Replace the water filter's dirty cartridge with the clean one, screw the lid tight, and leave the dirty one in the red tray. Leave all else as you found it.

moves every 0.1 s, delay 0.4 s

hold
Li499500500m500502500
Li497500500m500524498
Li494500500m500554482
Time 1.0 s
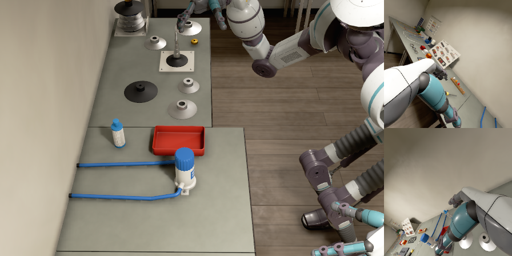C545 R506711590496523403400501504119t521486652i530630654m506630655e580803663 L573716387419541542546500589119t521513652i530370654m506370654e675797412

Li493500499m502567454
Lm503549448
Lm502522462
hold
Lm500502492
Li499501500m500500494
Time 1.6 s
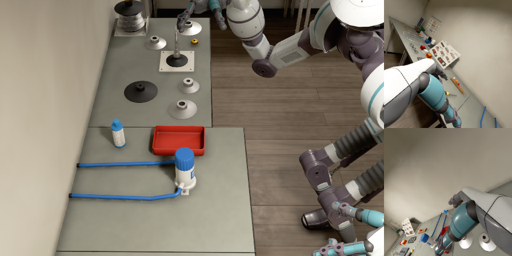C545 R506711590496523403400501504119t521486652i530630654m506630655e580803663 L573716387419541543546500589090t521514652i523373654m507434624e675797412

R506503504503500496500t500503501i500497501m500496500 L493500502498498500500t500497501i499504500
R516506511508501491500t500507501i500493501m500493500 L482501506495494500500t500493501i500507500
R524509513513503483500t500510501i500490501m500490500e498470535 L471503512492490499500t500490501i500507499
R527512508518506475500t500511500i500489500m500489500e489451545 L464507518491488498500t500489501i500507499
R523511500520507473500t500510500i500490500m500489500e483436550 L463508519492490496500t500490500i500507499
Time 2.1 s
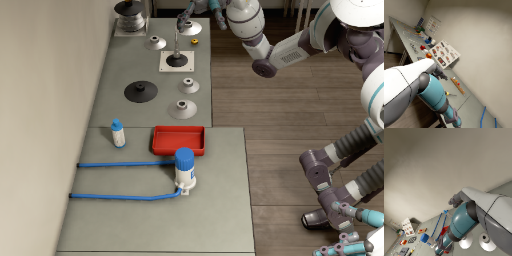C545 R506712590496523403400501504119t521487652i530630654m506630655e580803663 L573716387419541542546500589082t521514652i522377655m508446594e675797412

R513507491518508476500t500510500i500490500m500489500e480431544 L469507517494493495500t500489500i500508500
R506505485515508480500t500508501i500496500m500497500e476433531 L475504516497496494500t500489500i500510500
R503504482513508482500t500502500i500501500e477431526 L477503517498497493500t500489500i500511500
R501503482511508484500t500501500i500499500m500498500e476439516 L480501516499498493500t500489500i500511500
R498502483509508487500t500506500i500496500e467460495 L484499514500499494500t500490500i500511500
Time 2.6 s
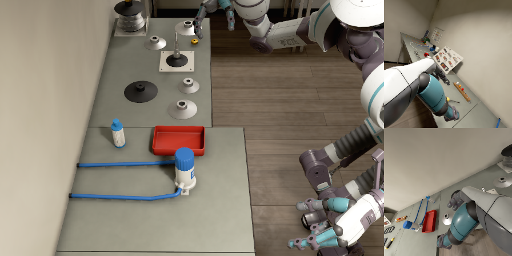C545 R518718594502549413408535518093t521501653i530614655m506615654e578785682 L557719394416549523532510594061t522499653i522389655m508445593e674794409

R497501481508508489500t500499500i500501500m500499500e460478479 L486499513501500495500t500490500i500505500
R496501480508508489500t500499500i500499500m500499500e458483473 L485499512501500495500t500491500i500505500
R496500480508507489500t500498500e464475477 L486498512501500494500t500497499i500506499
R496501479507507489500e472465486 L487498513501500494500t500502500i500501500
R495500478507509490500e477456491 L487496514500501495500t499500500i500501500
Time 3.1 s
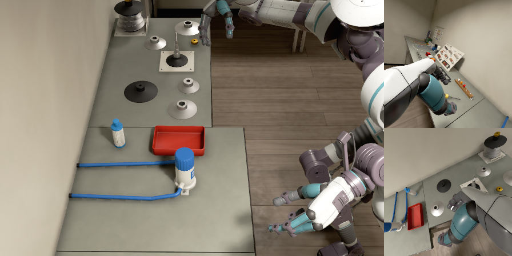C545 R519721585506565424425553540080t522509654i530609655m506610654e564754692 L547720402421559518529509595037t522483653i522406655m508445593e670779397

R495500478507509490500e480453492 L486495515501501495500t500498500i500502500
R494500477507509490500e481455490 L485495515501501495500t501486498i502513498m500500497
R493501477507510490500e481457486 L485495515501501495500t500498500i500501500m501500500
R492501474507511490500e479455478 L487495514501501495500t500496500i500503500
R491500470508513489500e477454473 L489495512501501496500t500504501i499493501m500500502
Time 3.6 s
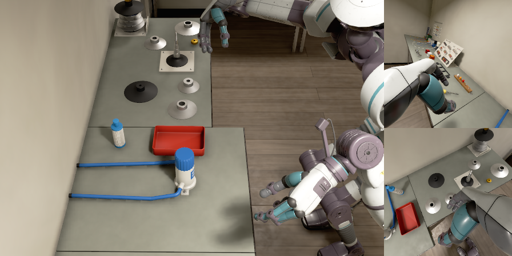C545 R516721574508573433444560558082t521507654i530609655m506610654e547739682 L539719409427566519529505595031t521478653i522409655m508445593e666762388

R491499467509514489500e477453467 L489495512501501497500e504443491
R489500463510516488500e476452460 L492496508501500497500t500502500e507446494
R486500456512520486500e475448447 L496497504e506469497
R484500449513524485500e475448436
R482499444513527485500e478454430
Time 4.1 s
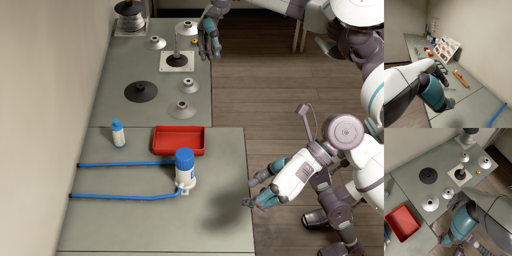C545 R512722561510580441470559575082t521507654i530609655m506610655e536715672 L533717416434572520530501595024t522473653i522412654m509445593e664736380

R482500443513528486500e484457429 L499500499
R483501445513529487500e489461427
R483499446513531488500e492474429
R483500446512533489500e492489428
R483502446512535490500e495496431
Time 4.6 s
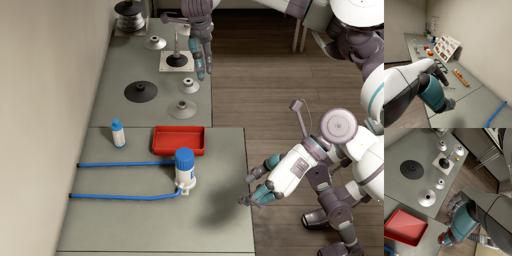C545 R504722536511589456519541589082t521507654i530609655m506610655e523689643 L531717417435573520530500595026t522474653i522409655m508445593e666721378

R484503446512537491500
R486503448512539492500
R488503451511540493500
R490504455510541495500
R492505459509541497500
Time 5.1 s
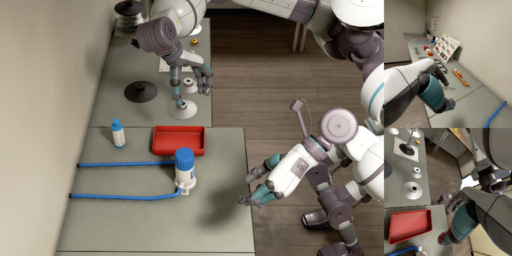C545 R496723509510596473573511567082t521507654i530609655m506610655e519677604 L531717417435573520530500595026t522474653i522409655m508445593e667721378

R495505463508541498500
R497506468507542498500e501495500
R500507473507542499500
R503507477506542501500
R505507482504539502500
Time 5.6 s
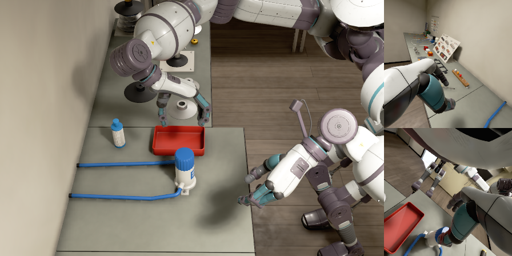C545 R490725485506599488600494501082t521507654i530609655m506610655e520681579 L531717417435573520530500595026t522474653i522409655m508445593e666721378

R505505489502531502500
R504504495501521501500
R502502499500510501500
hold
R500500501
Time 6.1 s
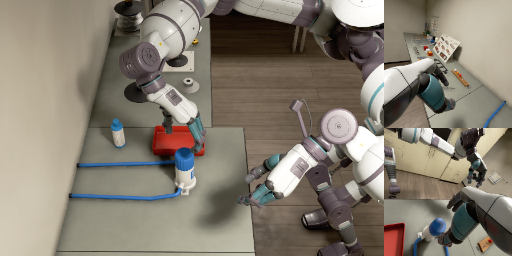C545 R491728472501600500575499433082t521507654i530609655m506610655e521675582 L531716417435573521530500595026t522474653i522409655m508445593e666721378

R500500500499500500500
R500506500t500501500i500499500m500497500
R499520501499500500500t500505500i500495500m500494500
R499532501499500500500t500508500i500492500m500495500
R498538501t500509500i500496500m500495500
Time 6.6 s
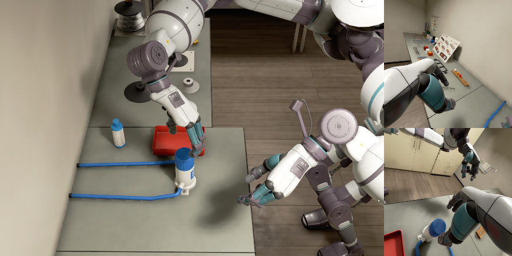C545 R492729471500600501565500424082t521507654i530609655m506610655e522671587 L531717417435573521530500595026t522474653i522409655m508445593e666721378

R499536500t500503500i500496500m500495500
R500530500t500503500i500497500m500495500e497510501
R500520500t500503500m500499500e498506499
Rt500499500i500499500m500499500
R501503500t500501500i500499500
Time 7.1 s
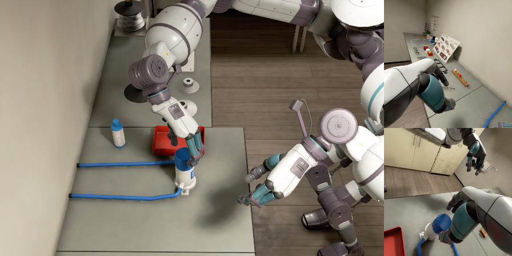C545 R491742472500600500565500424068t522515654i530603655m506603655e520677589 L531716418435573521530500595026t522474653i522409655m508445593e666721378

Rt500507499i500494499m500496499
Rt500500499i500499500m500499500
Rt500502500i500497500m500497500
R500500500t500499500i500496500m500496500
Rm500495500
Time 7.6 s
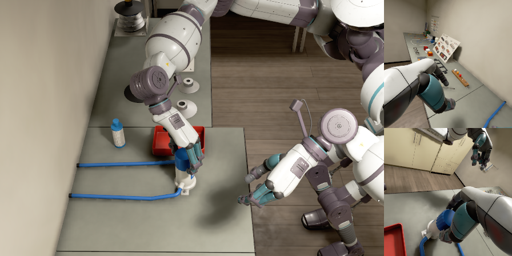C545 R491749471500600499565500424063t522516654i530600655m506600655e518680589 L531716417435573521530500595026t522474653i522409655m508445593e666721378

Ri500495500m500495500
Ri500495500m500495500
Ri500501500m500495500
Ri500501500m500495500
Rm500495500
Rt500509499i500494499m500498499
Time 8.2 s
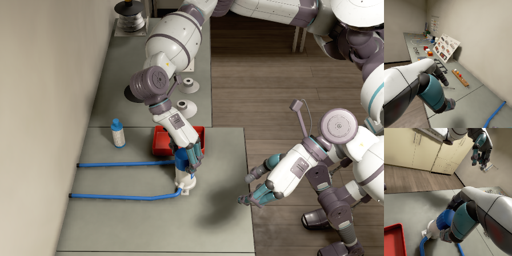C545 R491749472500600499565500424055t522518653i530593655m506593654e518680589 L531716417435573521530500595026t522474653i522409655m508445593e666721378

Rt501521497i500486498m500495498
Rt502531494i500480496m500491497
Rt502530494i500481496m500490497
Rt502531493i499479495m500488497
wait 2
R500500500500494500500i500479495
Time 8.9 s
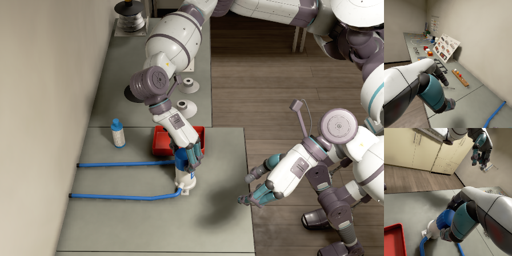C545 R491749472500600499565499424048t522521653i530591655m506589654e518680589 L531716418435573521530500595026t522474653i522409655m508445593e666721378

R500500500500484500500
R500500500500468500500
R500500500500453501500
R501500500501444501500
R500500501501444501500t498530493e514527434
R500501500501454501500
R499501500502466501500
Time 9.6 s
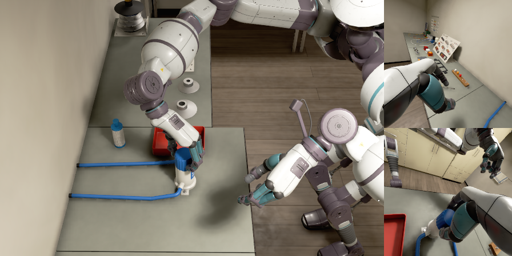C545 R491749472500600498585499448048t524521653i529591655m505587654e518685582 L531716417435573520530500595026t522474653i522409655m508445593e666721378

R500501500502471502500e515493467
R500501500501471502500e519475469
R500501499501469502500e526462467 Le498503500
R500501500501468502500e527463467
R499501500501466502500e522473476
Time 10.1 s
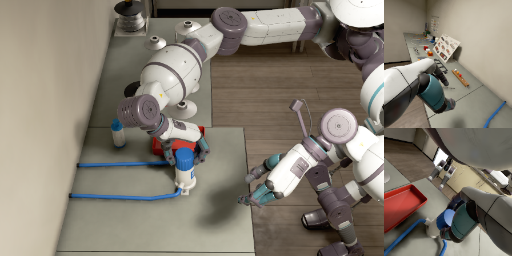C545 R492749472501600498596499527048t521521653i530591655m505588655e524695555 L531716418435573520530500595026t522474653i522409655m508445593e666721378

R499501500500459502500
R499502500500451502500e502487505
R499502500500445502500e490494520
R499502500499443501500e481501532
R499501499499443501500e476509540
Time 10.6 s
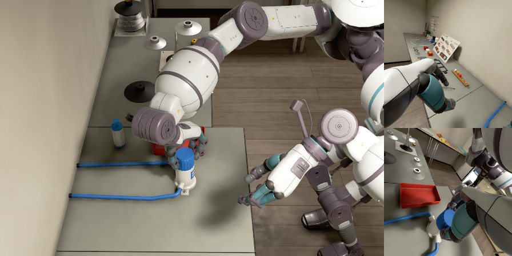C545 R492749472501600499566500575048t521521653i530591654m505588654e535681541 L531716417435573520530500595026t522474653i522409655m508445593e666721378

R499501499499444502500e474515545
R499501499498444502500e476511549
R500500499498443501500e484493551
R500500499498443501500
R500500499498444501500
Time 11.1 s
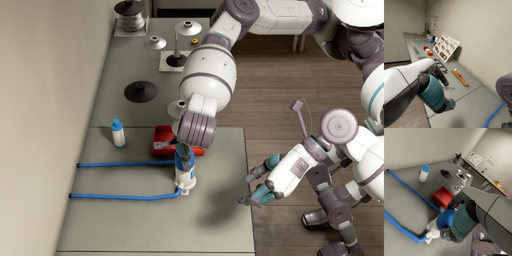C545 R491749472501600501473500596048t521521653i530590654m505588654e530679551 L531716418435573521530500595026t522474653i522409655m508445593e666721378

R500500499498444500500e486504561
R500500499498443500500
R500500499498444500500
R501500500498447500500
R500500500498460500500
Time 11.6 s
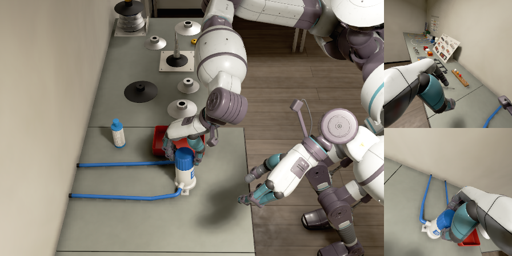C545 R491749472500600501404500528048t521521653i530590654m505588654e522677576 L531716418435573521530500595026t522474653i522409655m508445593e667721378

R500500500498479499500
Rt503531493
hold
hold
Rt501516498i499489498m501494499
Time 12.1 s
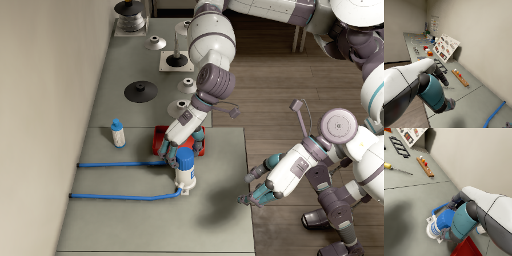C545 R491749472499600500416499446048t521521653i530590654m505588654e517684601 L531716418435573521530500595026t522474653i522409655m508445593e667721378

Rt500499500i500499500m500499500
R501500500500501500500i500501500m500501500
hold
Rt500500499i500501500m500501500
R502500500500504500500t500499500m500501500
R502500500500522499500t500496500i500504500m500505500e501497481
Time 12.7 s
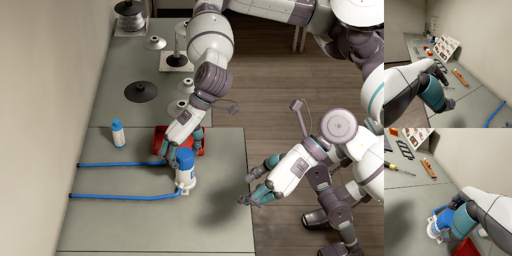C545 R491749472500600499417500444049t521520653i530591655m505588655e516685603 L531716418435573521530500595026t522474653i522409655m508445593e667721378

R501501500500542499500i500506500m500509500
R500501499500554500500t501499500i499506499m501509499
R500499498501557500500t501501500i499503499m501505499
R500499499502557500500t501502500i499500500m501500500
R500500499502558500500e516490439
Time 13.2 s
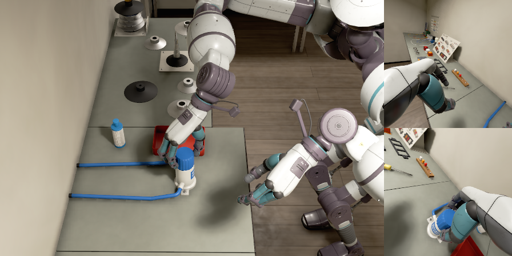C545 R491749472500600499410500456055t521518653i531594655m505592655e517685601 L531716418435573520530500595026t522474653i522409655m508445593e667721378

R500500499502558500500
R500499499502558500500
R500501500502557499500e518503449
R500501500502557499500e526484451 Le497505499
R500498500501558500500e530478453
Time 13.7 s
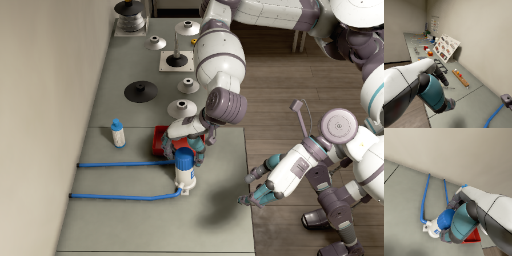C545 R491749472501600498414502551061t521517653i529599654m506599654e521681573 L531716417435573520530500595026t522474653i522409655m508445593e667721378

R501498499501558500500e527488458
R499498500500558499500e520496467
R498498500500557499500e509506482
R498498500500554499500e491520502
R500500500500552498500e477528522
